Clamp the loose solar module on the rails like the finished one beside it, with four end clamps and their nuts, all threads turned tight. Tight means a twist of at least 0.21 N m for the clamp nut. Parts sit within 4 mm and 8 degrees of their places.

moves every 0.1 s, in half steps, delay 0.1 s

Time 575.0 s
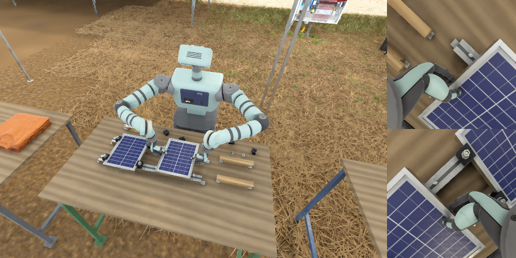C544 R465720422581556483445583512014t513525604i519551606m503553605e396684484 L506720413420557516444418512014t514474604i520448605m505447606e594670441

R500532504 L501532503
R500520504 L501522503
R498508504 L501510503
R500500504i498479491m501489494
R501498503500500504500
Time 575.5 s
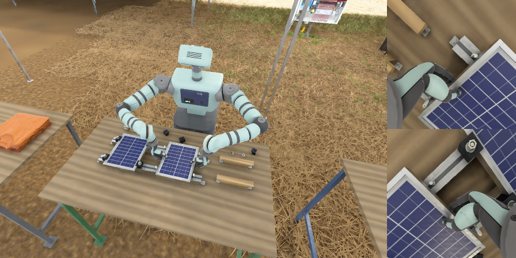C544 R465727422581556483445583512014t513525604i519551606m503553605e396689485 L506727413420557516444418512014t514474604i520448605m505447606e594675441

hold
hold
L501496503
R498496504
R496498503 L500498504
L498500504499498497500t503475489
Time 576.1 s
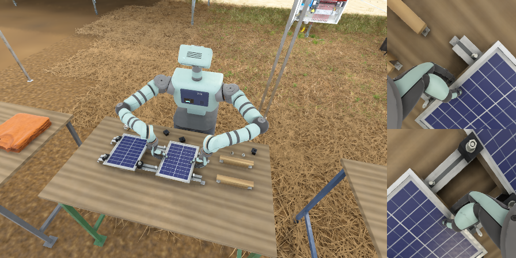C544 R464727422581556483445583511014t512525604i513551605m503552604e396689485 L505727414420557516444418512014t516474604i519448605m504448605e594675441

R498500504501498503500 L499500502
R498502504 L501500503
L501500503
L501500503
R501496503
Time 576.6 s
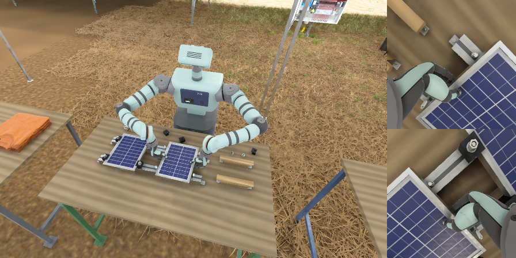C544 R464728422581556484445583511014t512525604i513551605m503552604e396689486 L505728413420557516444418512014t514474604i519448605m504448605e594675441

Rt504526489
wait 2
R499496502
L503498504499498497500
R500496500501498503500
R500498500 L503498504499498497500
hold
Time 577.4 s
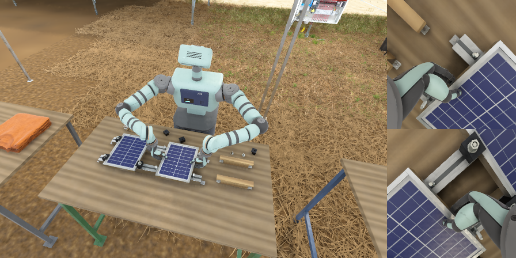C544 R464728422581556484445583510014t511525604i513551605m503552604e396689485 L505729414420558515444418512014t514475604i519448605m504448605e594675441

hold
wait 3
R499498502500500500500t502514496i502488496m501495498 L502500501500500500500t502486496i498511496m500506497
Rt500501500i500499500m500499500 Lt500499500i500501500m500501500
Rt500499500i500501500m500501500 Lt500501500i500499500m500499500
R502496501t500499500i499502500m500502500 L499498502i500498500m500498500
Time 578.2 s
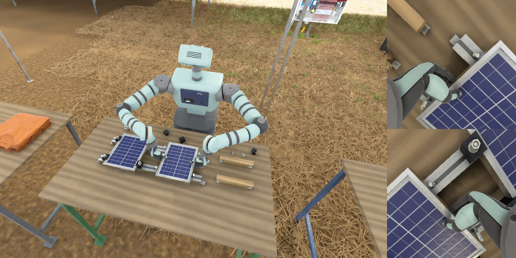C544 R464729422582556484445583510017t511523604i514552606m503553605e396689486 L505729414419557515444418511017t514477604i519448606m504448606e594676442

R502496501501500503500t500499499i499502499m500502499 Lt501500500i500498500m500497500
Rt500498500i499502500m500503500 Lt501501500i500497500m500497500
R501498503t501492500i501510499m500508500 Lt500507500i500491500m500491500
Rt502486501i501514500m500513501 Lt499514500i499487500m500487500
Rt502489501i503511500m501510501 Lt499515500m499489500
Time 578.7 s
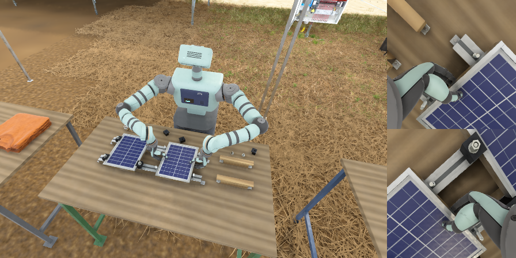C544 R464729422581557485444582510024t511520604i513557605m503557605e397689485 L505729414420558515444418511024t514480604i519444606m505443605e594676441

Rt501495500i503506500m501506500 Lt499506500
Ri503501500 Lt499500500
Li499499500
Lt500498500
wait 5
R498494504 L504494502
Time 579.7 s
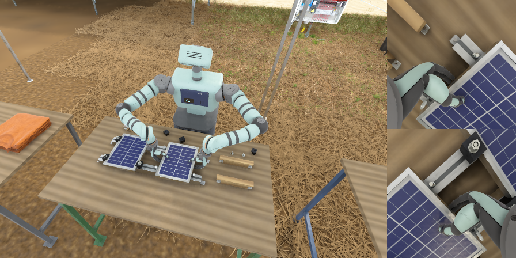C544 R464729422581557485444582510044t513511604i517567605m504568605e397689485 L505729414420558515443418511044t513489604i518433606m504432606e594676441

R493490505 L509490500
R485482507500502500500 L519482499
R474474511 L530474496502502501500
R468464512500502500500 L534464496502504501500
R469454511499502502500 L532454495500504500500
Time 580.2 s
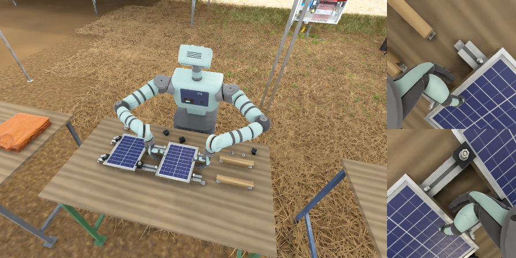C544 R459725423581557484444582511044t513511604i517567605m504568605e394687487 L510725413420557516444418511044t513489604i518433606m504432606e597674443

R475444509501502503500 L528444495
R480432507 L523432496
R486436504 L516436500
R494452503 L509452500
R496472503 L504470500
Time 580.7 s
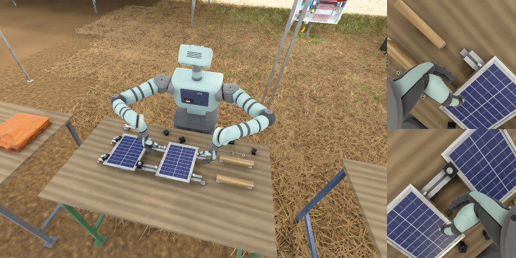C544 R454709425580558483443582512044t513511604i517567605m504568605e390676490 L517709411420557516444418512044t513489604i518433606m504432606e602664446

hold
hold
R501498503
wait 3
Rt500498501i500503501m500496499
Rt500491501i499510501m500485491
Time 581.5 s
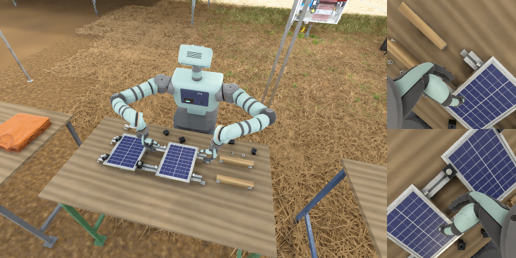C544 R453708425580558483444582512044t513511604i517568606m504567605e390676490 L517708411420557517444418512044t513489604i518433606m504432606e602664446

Rt500484500i497514500m501474476
Rt500482498i496515498m501474464
R501496503t500486498i496512497m502486470
Ri498508498m501495481
Rm500499493
